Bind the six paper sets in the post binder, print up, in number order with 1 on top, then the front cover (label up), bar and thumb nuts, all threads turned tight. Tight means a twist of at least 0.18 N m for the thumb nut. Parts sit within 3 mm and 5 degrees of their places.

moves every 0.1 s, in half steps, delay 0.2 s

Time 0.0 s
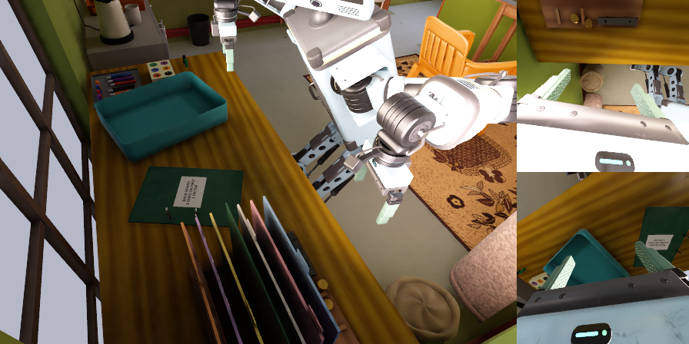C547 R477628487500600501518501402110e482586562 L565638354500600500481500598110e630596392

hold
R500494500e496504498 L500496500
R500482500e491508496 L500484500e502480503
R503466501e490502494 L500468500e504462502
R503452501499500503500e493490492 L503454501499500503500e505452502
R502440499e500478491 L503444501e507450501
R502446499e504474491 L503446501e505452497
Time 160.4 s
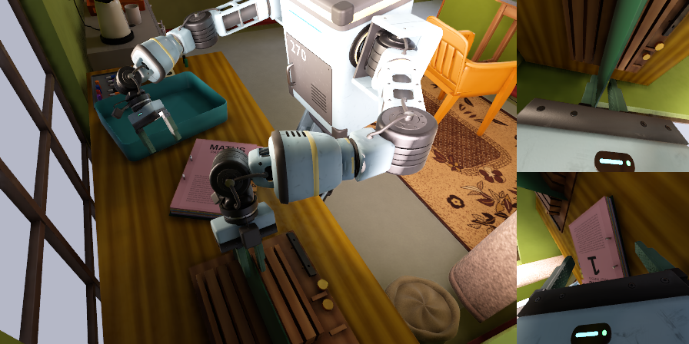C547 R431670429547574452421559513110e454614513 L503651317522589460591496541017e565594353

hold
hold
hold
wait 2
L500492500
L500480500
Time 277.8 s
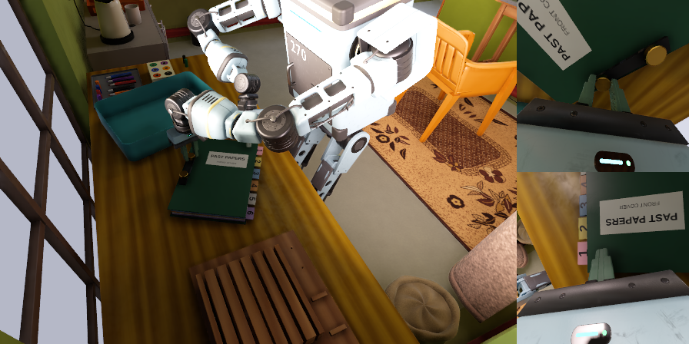C547 R495694457503582443400500494000e450626549 L446692438500600500421500438026e515630404

L500500500499608503500
L498500501499610503500
L498500501500610504500
L498500501500612504500e497486490
L500500500500612504500
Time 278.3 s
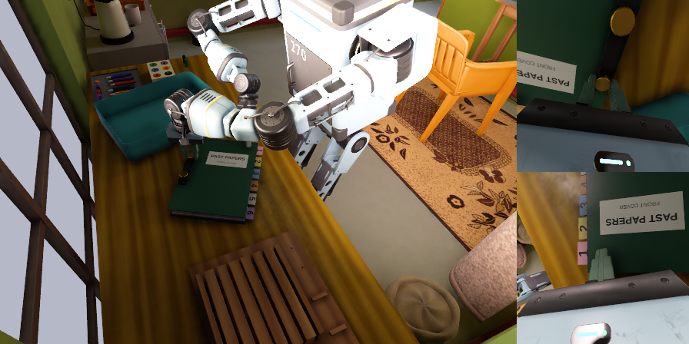C547 R495694457504582443400500494000e450626549 L446692438501600500402501518026e513627403

L500500500501610506500
L500500500502610504500
L500500500502612504500e499486494
L500500500502612504500
L500502500502614504500
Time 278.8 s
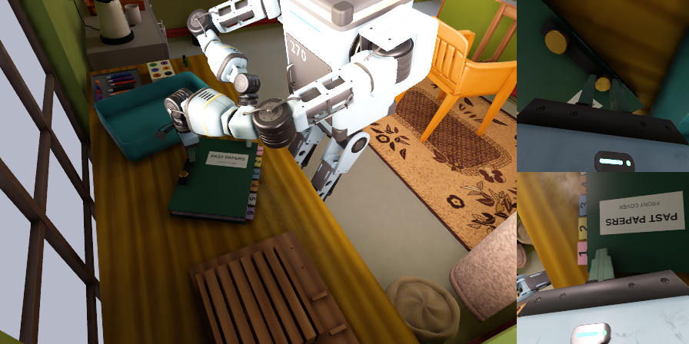C547 R495694457504582443400500494000e450627549 L446692438501600499455501589026e512625403

L500502500501614502500
L500502500501612502500e496490497
L500502500501614502500
L500502500499614503500
L500502500499614503500
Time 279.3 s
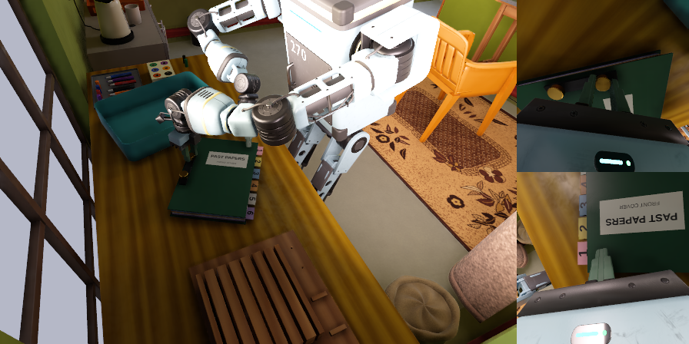C547 R495694457503582443400500494000e450626549 L446692438500600500561500579026e512622402

L500502500499614503500e496490497
L500502500499616503500
L500502500500608504500
L500502500499570503500
L500502500499530503500
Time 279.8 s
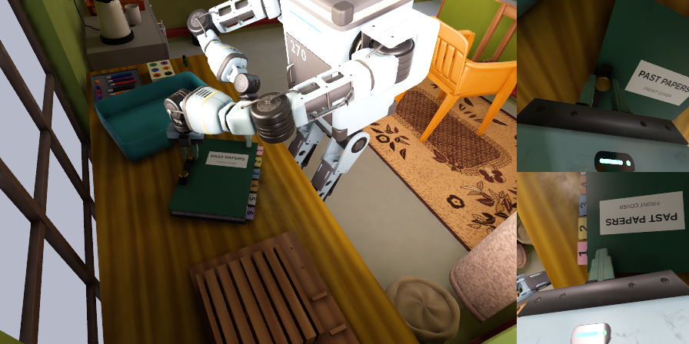C547 R495694457503582443400500494000e450627549 L446692438501600500599499489026e511620402

hold
hold
L500502500500548500500
L500502500499592503500e498490501
L500502500499610503500
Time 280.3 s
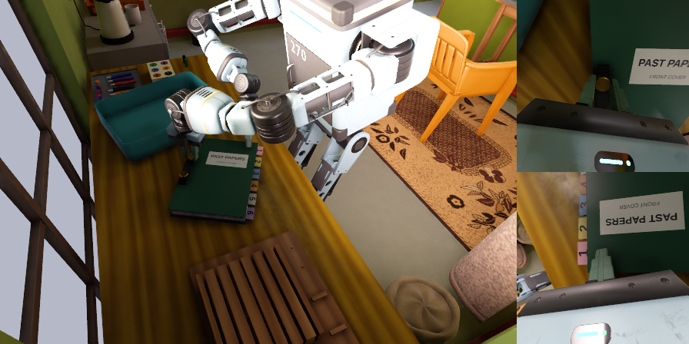C547 R495694457503582443400500495000e450627549 L446692438500600500595500469025e511619401

L500502500499608503500
L500502500501570502500
L500502500501530502500
hold
hold
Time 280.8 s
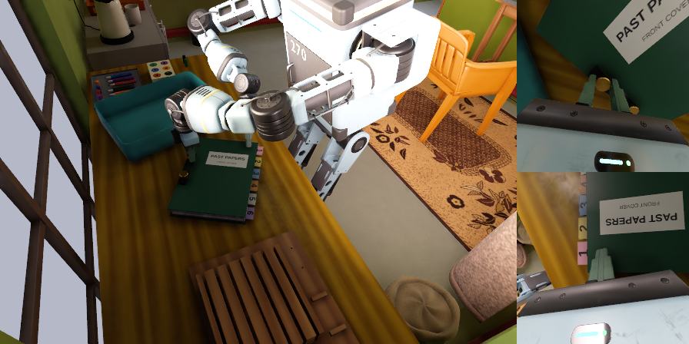C547 R495694457503582443400500495000e450626549 L446692438500600500545500411025e511618402

L501502502500506500512
hold
hold
hold
hold
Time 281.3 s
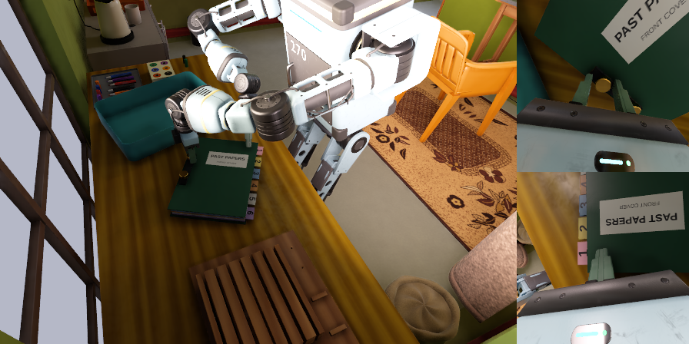C547 R495694457503582443400500495000e450626549 L446692438500600499542499409037e511618402

hold
R500502500 L499494498500496500500
R498498501500500500518 L499488498500490500510
R498488501 L500480500500484500500
R499478503500500500540 L500472500500478500518
R501468506 L500462500500472500500
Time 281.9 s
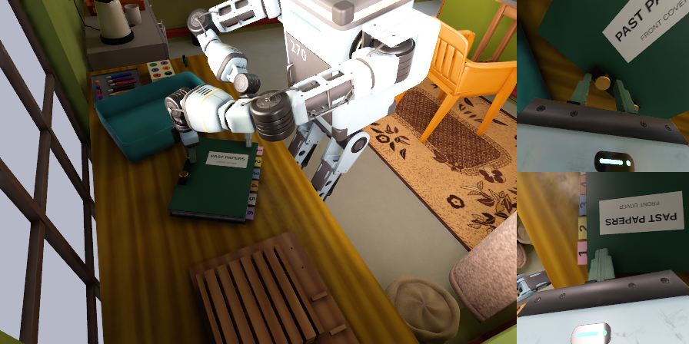C547 R494694458503582443400500495006e450626549 L446690438500600500545500411047e511618401

R499462512e489472506 L500458500502468499500e496474488
R499458512 L500460500502470499500
R499462512 L500464500500474500500
R498470510 L500474500500482500500
R499482507 L500484500499488498500
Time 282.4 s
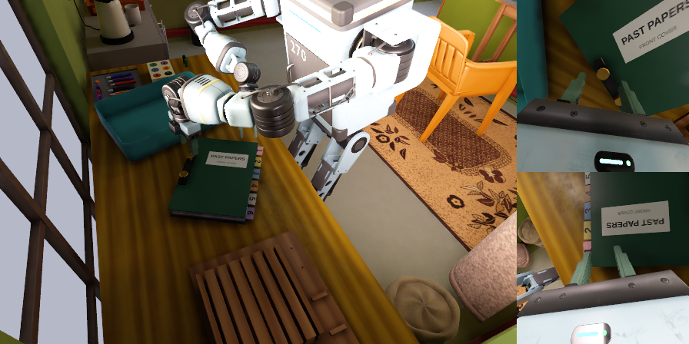C547 R494685460503582443400500495040e448621551 L446681438500600500565500424059e511612399

R501492502
hold
hold
L500500500
hold
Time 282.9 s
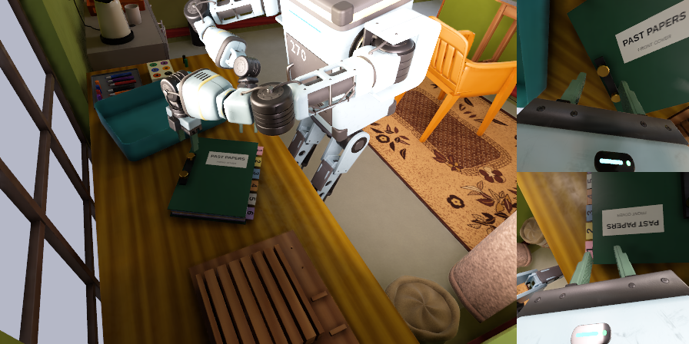C547 R494681461503582443400500495040e447618552 L446677438500600500572500431059e510610398

hold
hold
hold
hold
hold
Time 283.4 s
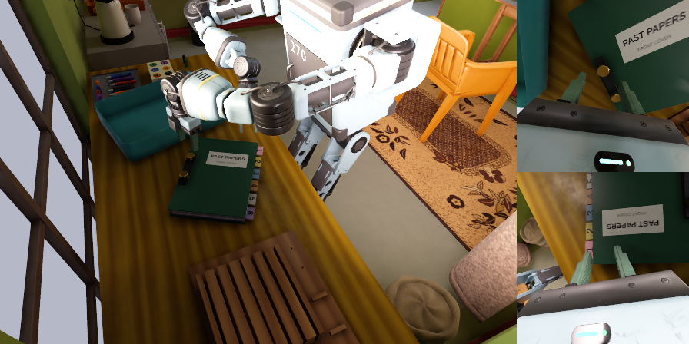C547 R494681461503582443400500495040e447618552 L446677438500600500572500431059e510610398

done
